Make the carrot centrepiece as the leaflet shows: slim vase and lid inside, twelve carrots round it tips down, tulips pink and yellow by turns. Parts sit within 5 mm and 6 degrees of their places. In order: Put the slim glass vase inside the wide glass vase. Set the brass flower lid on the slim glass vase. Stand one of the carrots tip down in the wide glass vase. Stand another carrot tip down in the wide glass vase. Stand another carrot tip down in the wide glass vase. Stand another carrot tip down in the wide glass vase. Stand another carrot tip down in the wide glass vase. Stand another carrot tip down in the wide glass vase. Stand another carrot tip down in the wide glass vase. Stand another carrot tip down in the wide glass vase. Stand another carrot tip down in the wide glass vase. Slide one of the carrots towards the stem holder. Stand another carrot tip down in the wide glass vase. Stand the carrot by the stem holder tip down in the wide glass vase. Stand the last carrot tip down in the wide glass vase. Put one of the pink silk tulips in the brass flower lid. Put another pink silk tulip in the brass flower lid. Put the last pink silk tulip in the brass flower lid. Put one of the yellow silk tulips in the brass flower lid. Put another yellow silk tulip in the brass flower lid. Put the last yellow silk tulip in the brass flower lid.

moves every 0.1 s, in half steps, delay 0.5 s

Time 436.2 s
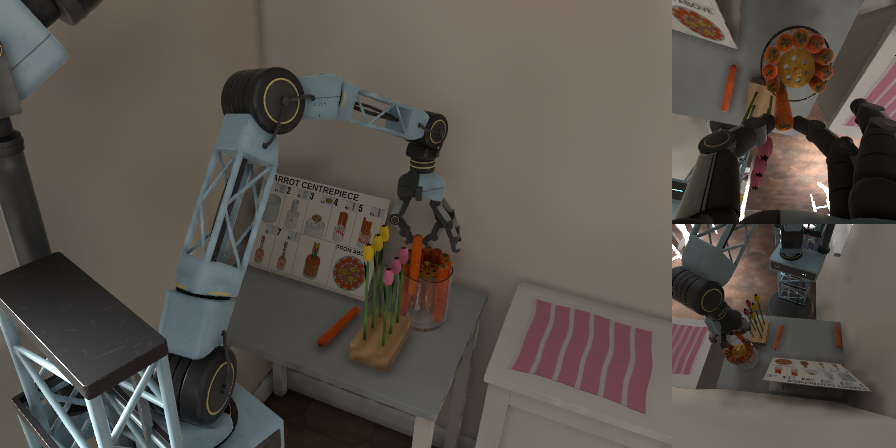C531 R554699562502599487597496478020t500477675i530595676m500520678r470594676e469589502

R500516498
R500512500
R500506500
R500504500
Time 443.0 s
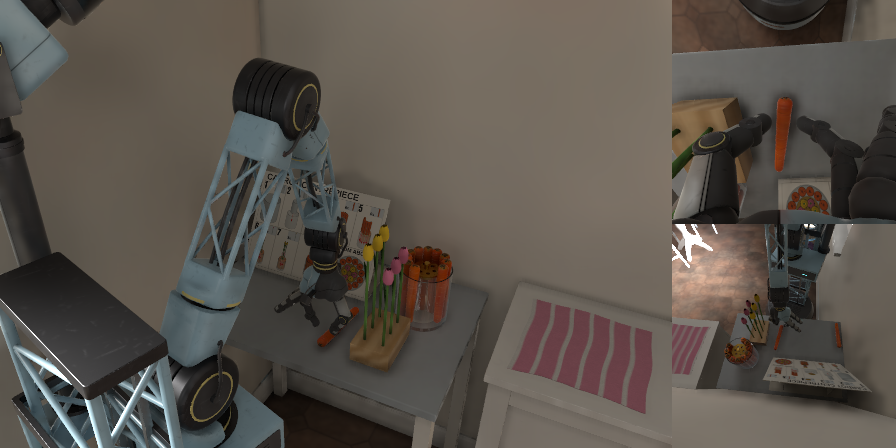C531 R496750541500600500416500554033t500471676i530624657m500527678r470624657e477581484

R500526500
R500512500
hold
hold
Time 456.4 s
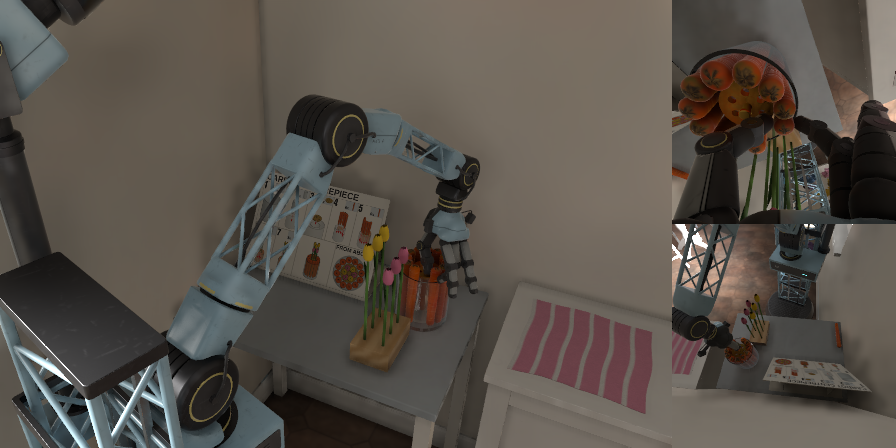C531 R567721559489598486553494416028t500472675i530608670m500524678r470596675e497601500

Rr500509492
R500498500i500503497r500506495
Ri500504496
R500498500
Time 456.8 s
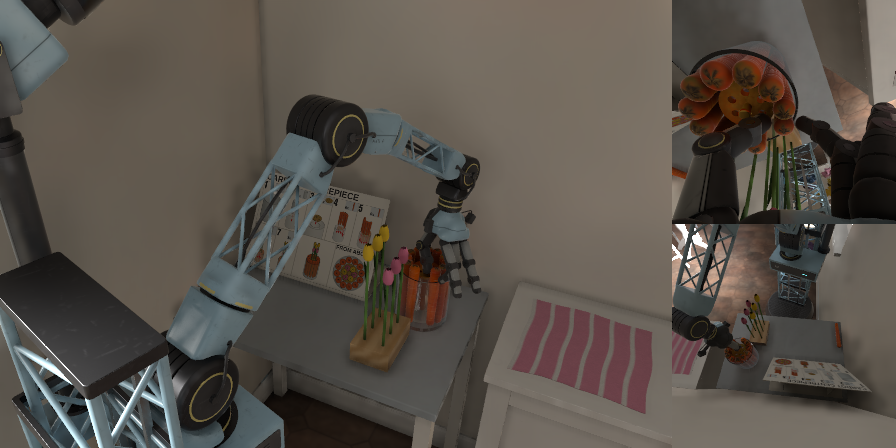C531 R567721559489598486553494416033t500471675i530618663m500527678r470613666e497601500

R500496500
R500484500i500505496
R500464500
R498444500498502500500i500503497
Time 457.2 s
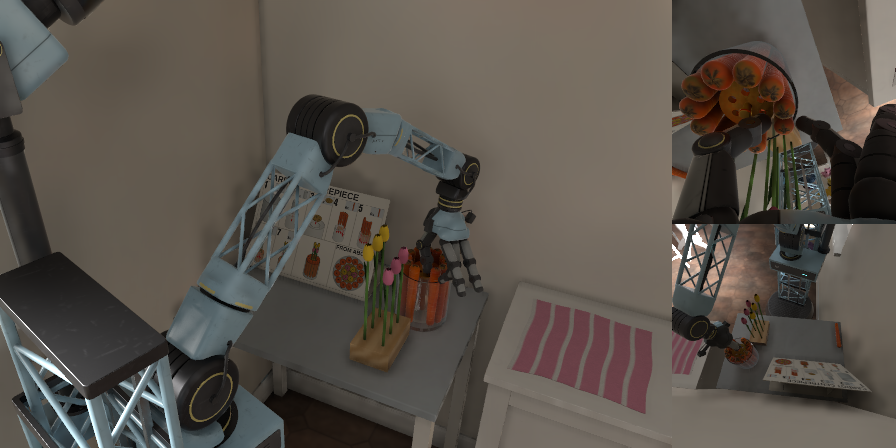C531 R567720559489598486553494416033t500471675i530621660m500527678r470624658e497601500

R496430501497506505500
R479428506495510507500
R449432513495510509500
R424432519493510509500
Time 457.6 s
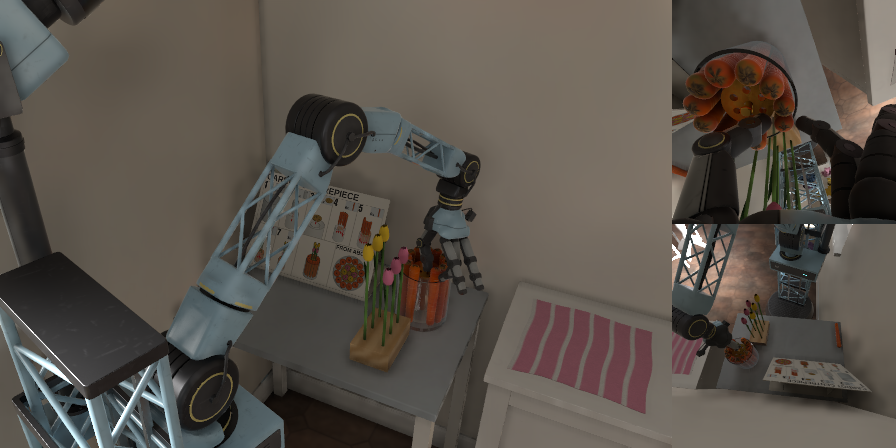C531 R567717559489598486553494416033t500471675i530624657m500527678r470624657e496600499

R417432523493508509500
R419436522493508509500
R417436525494506511500
R415434525494506511500
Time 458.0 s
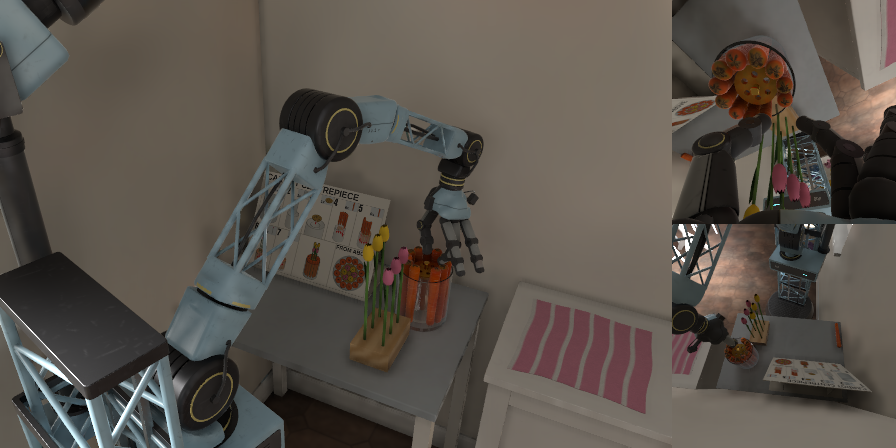C531 R564704560486598485549494413033t500471675i530625656m500527678r470624657e494597498

R415436525493506509500
R417436523493508509500
R417434525493508509500e479488496
R411432526492508512500
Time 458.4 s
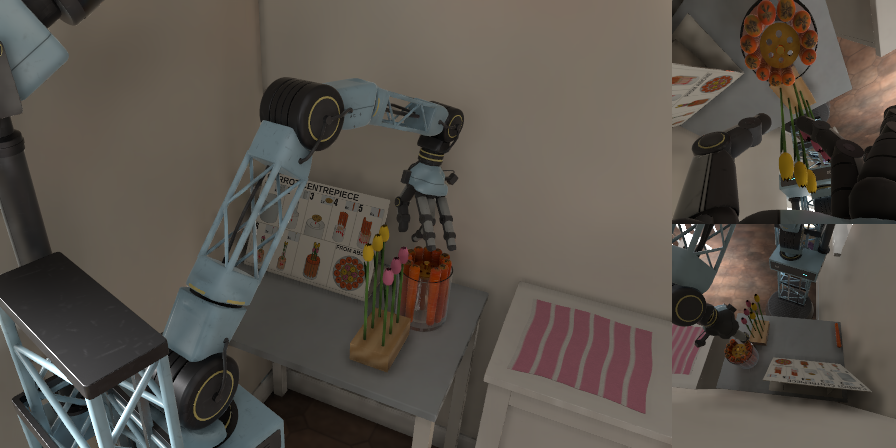C531 R547690564479596482544493410033t500471675i530625656m500527678r470624657e486592496

R400426530492508512500
R388430532492510514500
R380446533492510514500
R380482535491510516500
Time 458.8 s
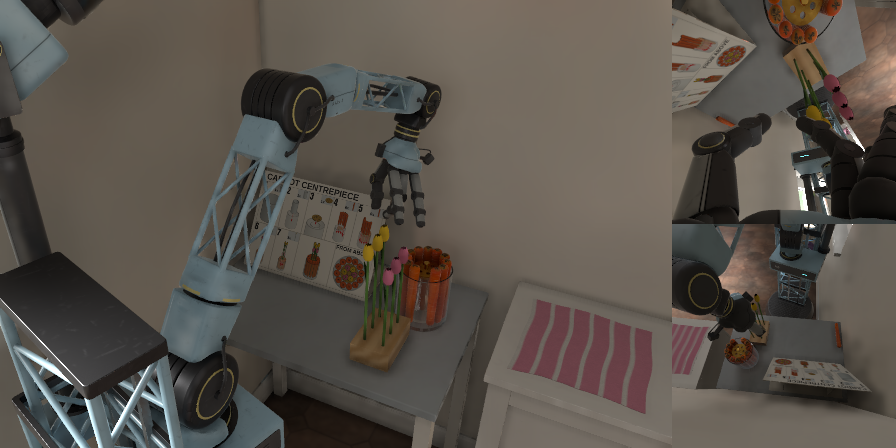C531 R529677569473594479539491409033t500471675i530625656m500527678r470624657e479588495

R380520535491512518500
R388562534493512517500
R401590527495510515500
R411608526495510515500
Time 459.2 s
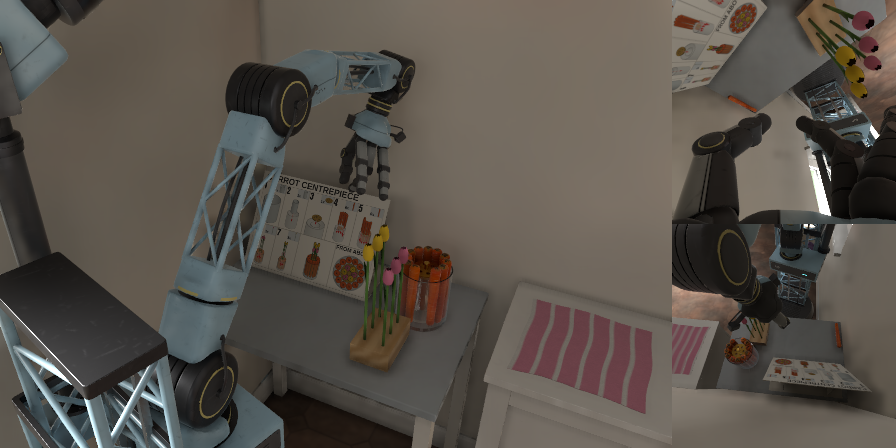C531 R508662575464590477534489407033t500471675i530625656m500527678r470624657e472585494

R417614525494510513500
R419616524496510513500
R417614523496510513500
R417616523496510511500
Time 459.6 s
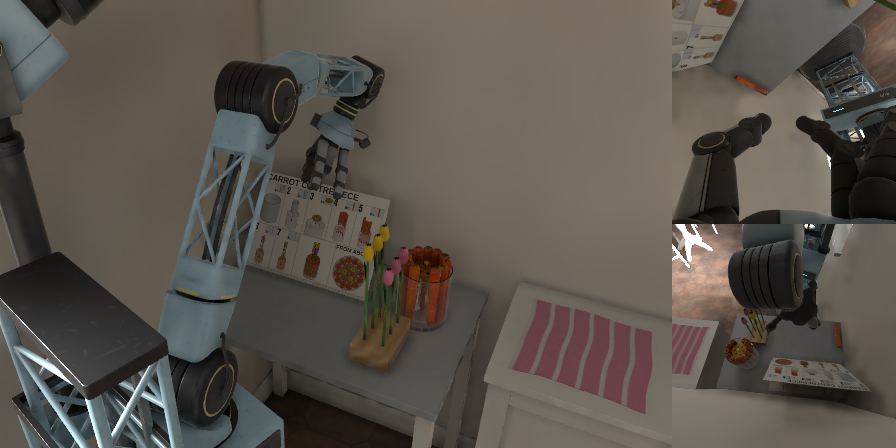C531 R481671582452584474527486405033t500471675i530625656m500527678r470624657e466586498

R419616522496510511500
R417616523496510511500
R419614522496512513500
R419616522498512513500
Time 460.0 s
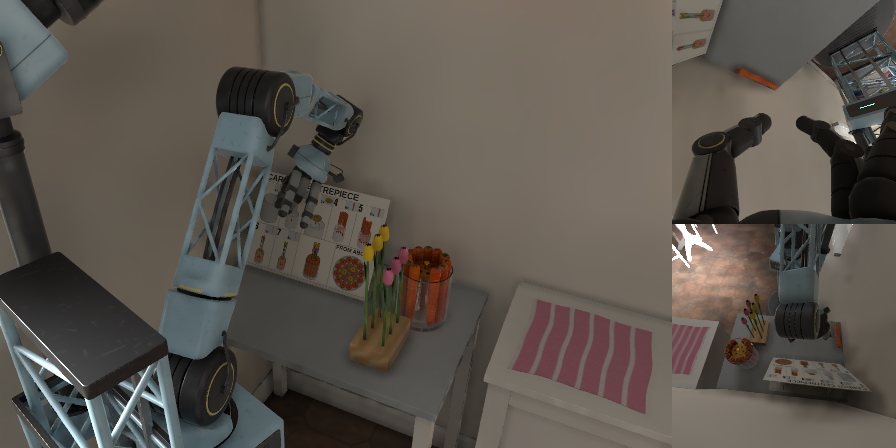C531 R466691587444579474523485404033t500471675i530625656m500527678r470624657e465590505

R419616522498512511500
R417614525496510511500
R419610526493506509500e505576562
R430592530492502503500e511572551
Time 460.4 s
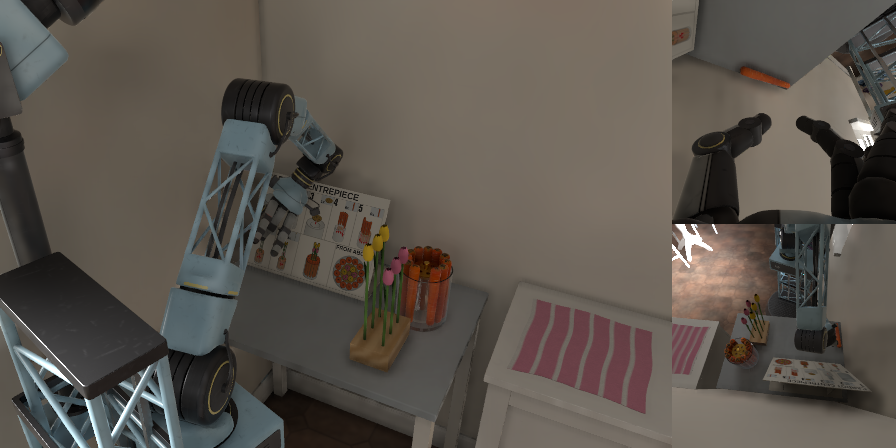C531 R448715591436573475518482403033t500471675i530625656m500527678r470624657e465598515

R441562535492500491500e507556537
R455536534492498487500e504544526
R470526526490500490500e502538524
R484520515491500495500
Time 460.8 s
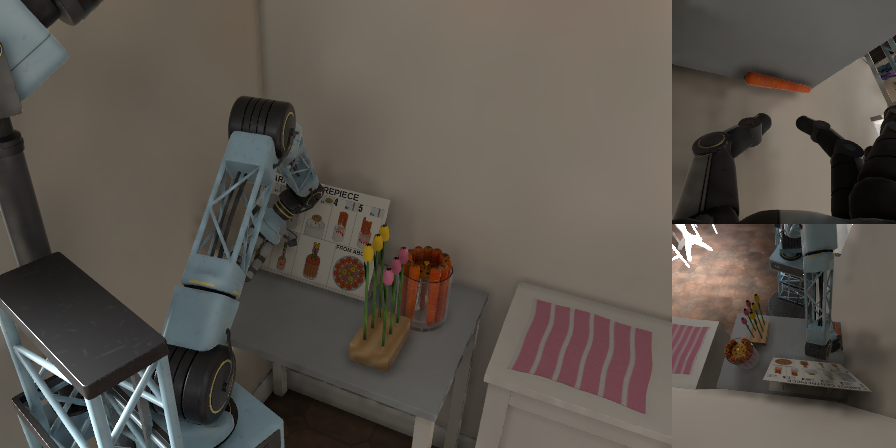C531 R431738596429566477513479403033t500471675i530625656m500527678r470624657e465611528

R495508507
R498500502
hold
hold
